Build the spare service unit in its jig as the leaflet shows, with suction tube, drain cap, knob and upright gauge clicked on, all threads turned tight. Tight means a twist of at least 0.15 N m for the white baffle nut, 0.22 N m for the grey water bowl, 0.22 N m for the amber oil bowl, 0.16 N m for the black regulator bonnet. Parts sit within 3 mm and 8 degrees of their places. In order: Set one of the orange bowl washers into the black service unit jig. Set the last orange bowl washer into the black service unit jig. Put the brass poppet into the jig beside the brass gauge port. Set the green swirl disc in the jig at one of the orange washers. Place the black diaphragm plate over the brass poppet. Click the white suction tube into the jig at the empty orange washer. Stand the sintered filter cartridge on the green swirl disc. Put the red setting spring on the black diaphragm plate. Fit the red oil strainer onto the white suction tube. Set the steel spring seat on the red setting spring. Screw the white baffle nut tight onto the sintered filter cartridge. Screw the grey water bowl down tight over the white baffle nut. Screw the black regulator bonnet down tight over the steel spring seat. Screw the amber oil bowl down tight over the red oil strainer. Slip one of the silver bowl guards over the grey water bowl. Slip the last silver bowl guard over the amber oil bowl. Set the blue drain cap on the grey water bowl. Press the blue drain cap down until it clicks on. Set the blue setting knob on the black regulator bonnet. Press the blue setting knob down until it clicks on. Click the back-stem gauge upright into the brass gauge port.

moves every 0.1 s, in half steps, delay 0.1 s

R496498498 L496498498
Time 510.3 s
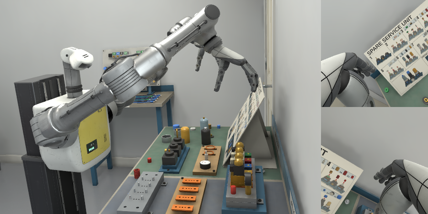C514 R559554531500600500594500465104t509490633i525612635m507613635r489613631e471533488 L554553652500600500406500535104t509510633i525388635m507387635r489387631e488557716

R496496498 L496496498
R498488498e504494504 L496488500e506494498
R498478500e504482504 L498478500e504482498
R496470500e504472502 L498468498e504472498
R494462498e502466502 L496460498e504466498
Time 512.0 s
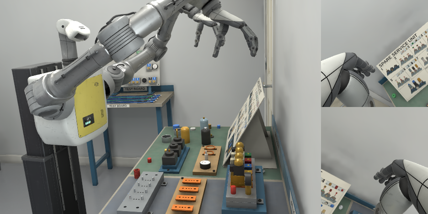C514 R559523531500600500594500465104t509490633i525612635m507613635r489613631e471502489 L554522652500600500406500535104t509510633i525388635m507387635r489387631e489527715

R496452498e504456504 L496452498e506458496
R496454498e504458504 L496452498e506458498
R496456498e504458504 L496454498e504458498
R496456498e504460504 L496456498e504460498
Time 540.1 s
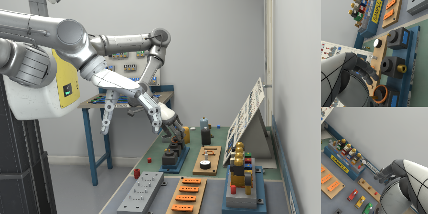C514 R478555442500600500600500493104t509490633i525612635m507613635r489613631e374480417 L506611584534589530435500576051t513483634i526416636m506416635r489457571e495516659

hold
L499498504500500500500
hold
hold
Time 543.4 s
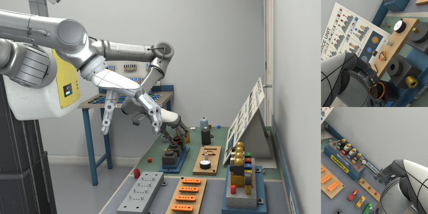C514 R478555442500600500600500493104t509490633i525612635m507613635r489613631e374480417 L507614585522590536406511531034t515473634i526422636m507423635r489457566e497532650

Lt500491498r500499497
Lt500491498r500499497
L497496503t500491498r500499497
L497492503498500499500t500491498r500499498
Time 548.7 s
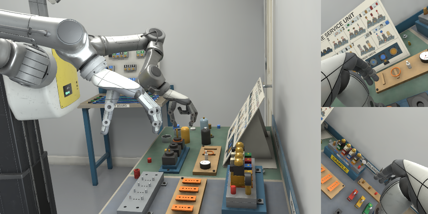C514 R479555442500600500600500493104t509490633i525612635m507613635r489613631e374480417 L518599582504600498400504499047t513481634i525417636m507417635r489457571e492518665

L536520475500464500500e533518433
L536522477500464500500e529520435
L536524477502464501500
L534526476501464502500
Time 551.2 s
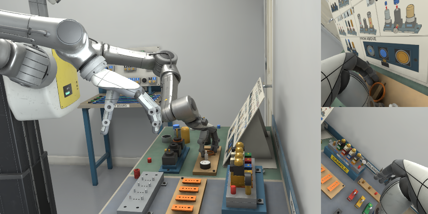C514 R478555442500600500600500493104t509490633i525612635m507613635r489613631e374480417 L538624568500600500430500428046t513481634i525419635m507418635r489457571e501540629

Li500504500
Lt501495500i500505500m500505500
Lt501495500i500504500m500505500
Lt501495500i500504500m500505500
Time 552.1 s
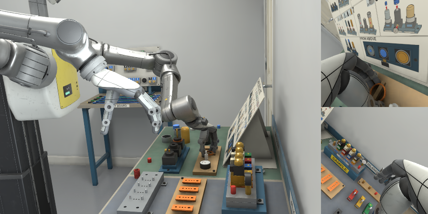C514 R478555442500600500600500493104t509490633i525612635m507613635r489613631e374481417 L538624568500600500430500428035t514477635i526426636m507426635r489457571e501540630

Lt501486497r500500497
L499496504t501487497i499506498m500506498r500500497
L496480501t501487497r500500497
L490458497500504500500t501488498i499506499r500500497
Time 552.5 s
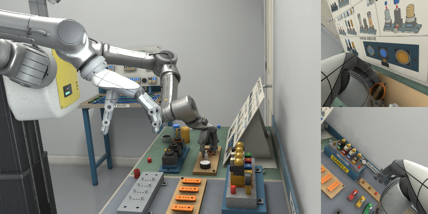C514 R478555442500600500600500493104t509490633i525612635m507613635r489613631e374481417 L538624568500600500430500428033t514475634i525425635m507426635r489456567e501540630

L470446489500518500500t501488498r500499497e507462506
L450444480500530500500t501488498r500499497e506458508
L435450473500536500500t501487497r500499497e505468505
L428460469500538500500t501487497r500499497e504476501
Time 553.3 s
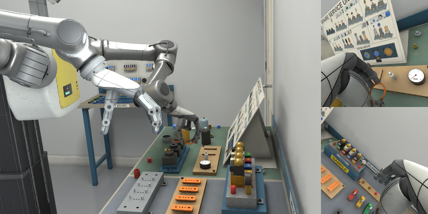C514 R478555442500600500600500493104t509490633i525612635m507613635r489613631e374480417 L515607557500600500407500464033t514475634i525425636m507426635r489454561e503528631

L426496469500536500500t500488498e503500476
L435510473499532502500t500487497m500506498
L457524484499520502500t500487497
L479532494499508502500t500487497
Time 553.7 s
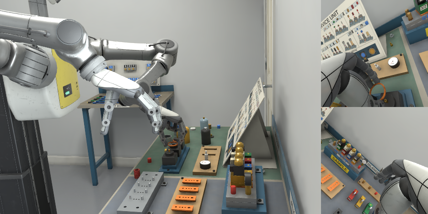C514 R478555442500600500600500493104t509490633i525612635m507613635r489613631e374481417 L501607551500600500401500488033t514475634i525426636m506426635r489454560e503530627

L494524500t500488498
Lt500488498
Lt500488498
Lt500487497
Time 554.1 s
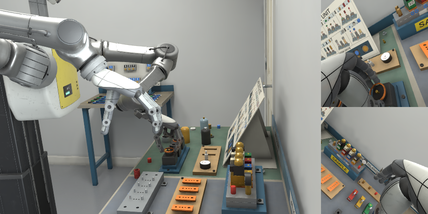C514 R478555442500600500600500493104t509490633i525612635m507613635r489613631e374481417 L499611550500600500401500489033t514476634i525426636m506426635r489454560e503533626

L499498502501500498500t500487497
L499498502507500490500t500487497
L498498501511500482500t500488497
L498498501510500486500t499488497
L498498501t499488498
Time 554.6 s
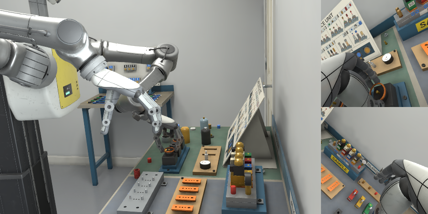C514 R478555442500600500600500493104t509490633i525612635m507613635r489613631e374481417 L500611550508600505401508490033t514475634i525426636m506426635r489454560e503533621

Lt499488498
Lt499488498
Lt499488497
Lt499488497
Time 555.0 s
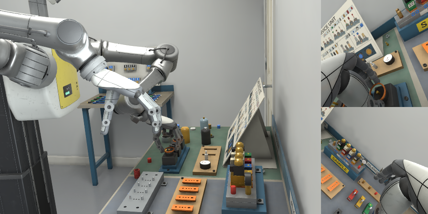C514 R478555442500600500600500493104t509490633i525612635m507613635r489613631e374481417 L500611550508599507401509490033t514476634i525426636m506426635r489454560e503533621

L499498502497500503500t499488497
L499500502492500506500t499488498e500496521
L499502504492500508500t499488498
L499504504t499488498
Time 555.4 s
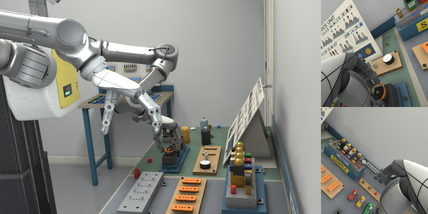C514 R478555442500600500600500493104t509490633i525612635m507613635r489613631e374480417 L500611550506600503401506489033t514476634i525426636m506426635r489454560e503533624

L499506504t499488498
L498506501t499488497i500506498
L498508501t498488497
L498508501t498488498
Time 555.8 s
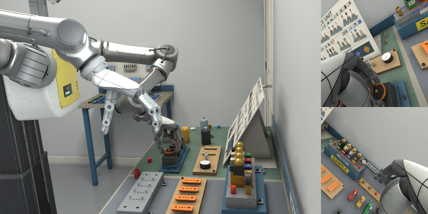C514 R478555442500600500600500493104t509490633i525612635m507613635r489613631e374480417 L500613550504600502401504489033t514476634i526426635m506426635r489454560e502534624

L497506503t498487498
Lt498487498
Lt498487498
L499500502t498488498
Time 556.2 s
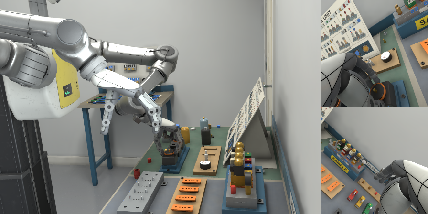C514 R478555442500600500600500493104t509490633i525612635m507613635r489613631e374480417 L500614550504600502401504489033t514476634i526426635m506427635r489454560e502535624

Lt498488497
Lt499494499i499503500m500503500
L498498501500502500500t500499500i500499500m500500501
L498498501500504500500t500501500m500499500
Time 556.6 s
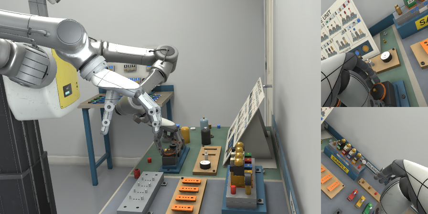C514 R478555442500600500600500493104t509490633i525612635m507613635r489613631e374480417 L500614550504600502401504490034t514476634i526426635m506426636r489454560e502535624

hold
L497498503498502499500t500501500i500499500m500499499
L497498503500502500500m500499500
L497498503500504500500t499504500i500495500m500495500r500500501
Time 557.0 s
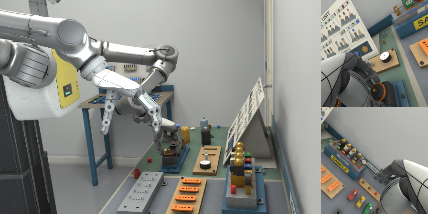C514 R478555442500600500600500493104t509490633i525612635m507613635r489613631e374480417 L500614550504600502400504492037t514478634i526424635m506425635r489454560e502534625

Li500495500m500494500r500502505
L499492502t500502500r500501506e502488499
L499480502r500501506
L499472502r500501506
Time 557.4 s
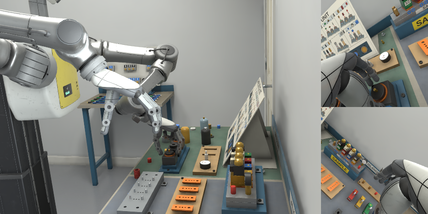C514 R478555442500600500600500493104t509490633i525612635m507613635r489613631e374481417 L500612550504600502400504493046t513481634i526419635m506419635r489455566e503532625

L498470501
L498476501r500501503
hold
Lr500500501
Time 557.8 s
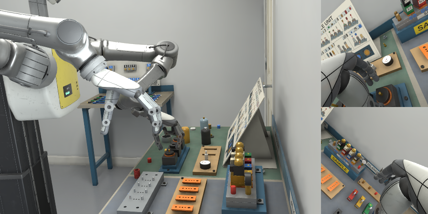C514 R478555442500600500600500493104t509490633i525612635m507613635r489613631e374481417 L500607550504600502400504493046t513481634i526419635m506419635r489457571e503530626

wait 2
Li499498501
Lt499506501i498490502m499509496
Lt497517501i494480502m499524478
Lt496525499i492475499m500532458
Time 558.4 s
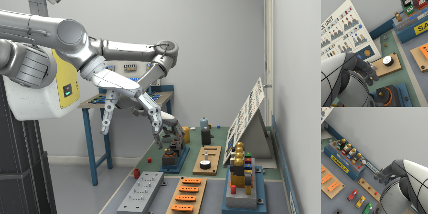C514 R478555442500600500600500493104t509490633i525612635m507613635r489613631e374481417 L500608550504600502400504493050t513484635i525412637m506425632r489456571e503530626

Lt496522498i493481497m501522453
Li496490497m501509474
Lm501503491
Lm500500496
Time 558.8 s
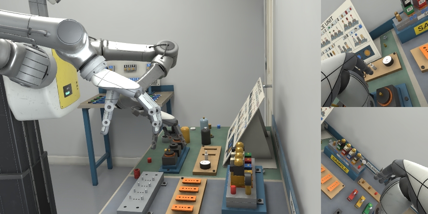C514 R478555442500600500600500493104t509490633i525612635m507613635r489613631e374481417 L500608550504600502400504493072t509509633i517388634m507454585r489456571e503530626

hold
L504488499500502500500t501495501i500503501
L515470490502502501500t501492501i500507501
L538462475508502500500t502490500i500510501e506456472
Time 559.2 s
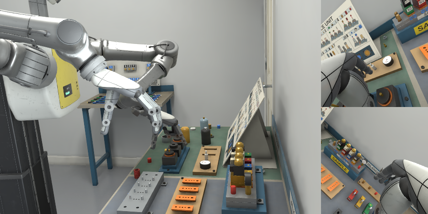C514 R478555442500600500600500493104t509490633i525612635m507613635r489613631e374481417 L501606550504600502400504494069t509507634i516390635m506453581r489456571e503527625

L564468456514504502500t502490500i500510500e505454452
L585480443516506502500t502491500i500509500e503466445
L593490441516506502500t502491500i500510500e500478440
L598496448516508500500t502490500i500510500e499486435
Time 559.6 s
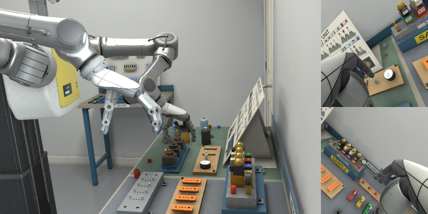C514 R478555442500600500600500493104t509490633i525612635m507613635r489613631e374480417 L515601540502599513400502497050t511494634i517403636m506453581r489456571e504520614

L603496458516508500500t502489500i500511500e496490439
L608498472516506500500t502490500i500511500e495496443
Re505504497 L611498483516506500500t502491500i500511500e494500448
L610502493517508499500t501492500i499511500e491510452
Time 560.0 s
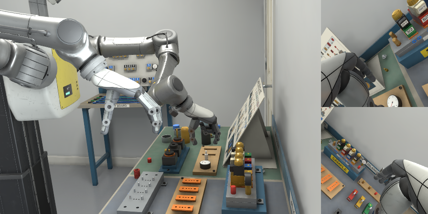C514 R478555442500600500600500493104t509490633i525612635m507613635r489613631e374481417 L538601532501597526400500502030t513481634i517417636m506453581r489456571e503518602

L608504499515508498500t501493500i500511500e489514449
L591514503513506497500t501493500i500511500
L561524505509504496500t501491500i500506499
L534542503t500499500i500504499
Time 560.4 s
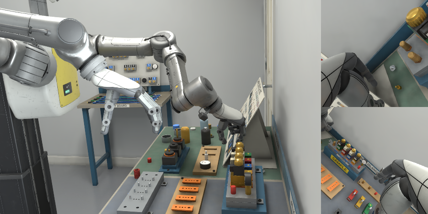C514 R479555442500600500600500493104t509490633i525612635m507613635r489613631e375479417 L559603532501593536400499507014t515472634i517431636m506453580r489456571e501522593

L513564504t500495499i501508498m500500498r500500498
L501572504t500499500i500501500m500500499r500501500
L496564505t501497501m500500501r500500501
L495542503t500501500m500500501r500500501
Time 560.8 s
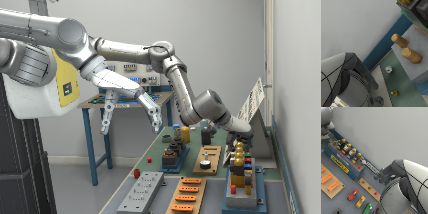C514 R478555442500600500600500493104t509490633i525612635m507613635r489613631e374479417 L562615532502593537400500507008t516468634i517435635m507453579r489457571e498533590

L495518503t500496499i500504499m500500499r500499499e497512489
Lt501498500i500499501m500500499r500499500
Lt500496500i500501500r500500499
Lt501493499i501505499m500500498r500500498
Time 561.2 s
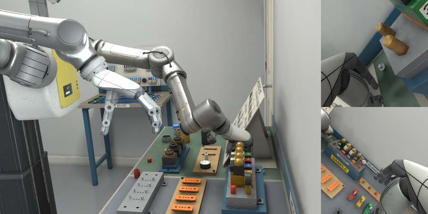C514 R478555442500600500600500493104t509490633i525612635m507613635r489613631e374480417 L562620532503593537400500507006t516466634i517435635m507453579r489456571e498534589

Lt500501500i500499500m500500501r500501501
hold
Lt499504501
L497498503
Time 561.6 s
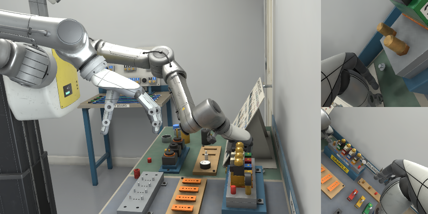C514 R478555442500600500600500493104t509490633i525612635m507613635r489613631e374480417 L562620532503593537400500507005t516465634i517435635m507453580r489457572e498534589

hold
hold
hold
L497474503
L497450503
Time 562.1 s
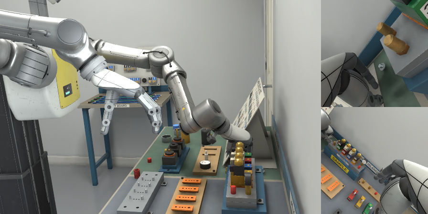C514 R478555442500600500600500493104t509490633i525612635m507613635r489613631e374480417 L562618532503593537400500507006t516466634i517434635m507453580r489457572e499533590

L499432502
L497430503
L489450501
L481480501499504502500e503482503
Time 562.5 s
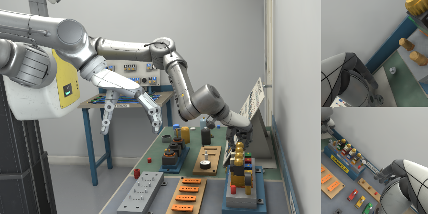C514 R478555442500600500600500493104t509490633i525612635m507613635r489613631e374480417 L561605532503593537400500507006t516466634i517434635m507453580r489457572e501524593

L477504502491514502500e508488525
L474516503482524503500e513498551
L472522505478530504500
L474524505478530506500
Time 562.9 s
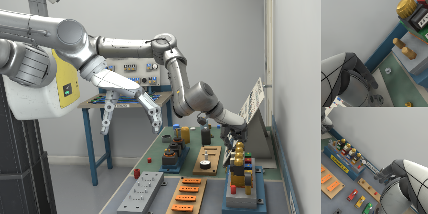C514 R478555442500600500600500493104t509490633i525612635m507613635r489613631e374480417 L555609532507597525403500525006t516466634i517434635m507453580r489457572e503523603

L476522504477530508500
L477526502476530510500
L481528503476532510500
L484528504478530511500
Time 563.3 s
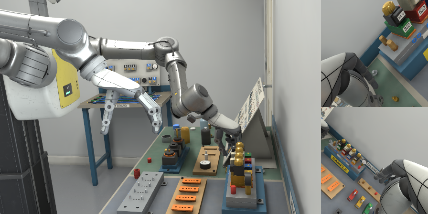C514 R478555442500600500600500493104t509490633i525612635m507613635r489613631e374480417 L552614531505599510410500544006t516466634i517434635m507453580r489457572e504527617

L488530505483526510500
L493530504486520506500
L495518503491512504500
hold
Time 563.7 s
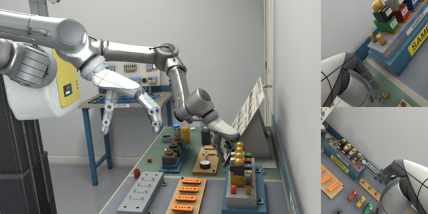C514 R478555442500600500600500493104t509490633i525612635m507613635r489613631e374480417 L550620531500600500418500557006t516466634i517434635m507453580r489457572e503533623

hold
hold
L499512502500498500500e498506491
L498524501e497518489
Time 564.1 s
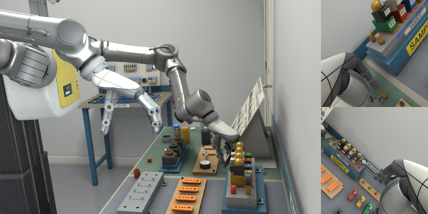C514 R478555442500600500600500493104t509490633i525612635m507613635r489613631e374480417 L550620531500600500417500556006t516466634i517434635m507453580r489457572e503533623

L498526501e497520489
L498520501
L499508502
hold
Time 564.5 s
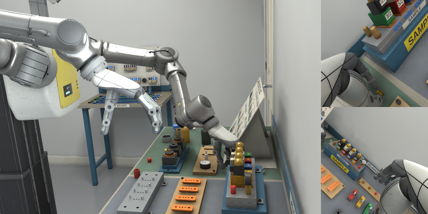C514 R478555442500600500600500493104t509490633i525612635m507613635r489613631e374480417 L550625531500600500417500556006t516466634i517434635m507453580r489457572e502536622

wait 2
Lt501496500i500502500
Lt501494500i500504500
hold
Lt501495500i500504500
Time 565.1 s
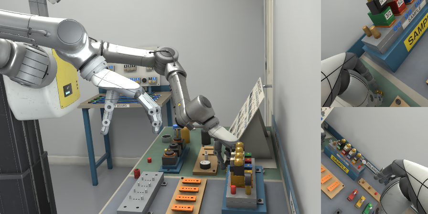C514 R478555442500600500600500493104t509490633i525612635m507613635r489613631e374480417 L550625530500600500417500556001t516462635i517437635m507453580r489457572e502536622

Lt501495500i501504500
Lt501495500i501504500
Lt500498499i500502499
Lt501494498i501506498m500500498r500499498
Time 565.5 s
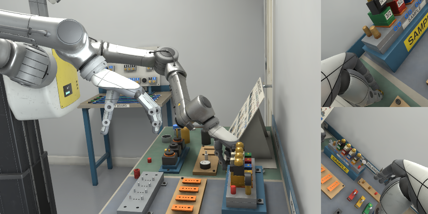C514 R478555442500600500600500493104t509490633i525612635m507613635r489613631e374480417 L550625530500600500417500556000t517458635i518439636m507453580r489457572e502536622

Lt501492497i501508497m500500496r500500497
Lt501492497r500500497
L495488503t501491497i501508497m500500497r500500497
L495468505t500492497m500500497r500500497
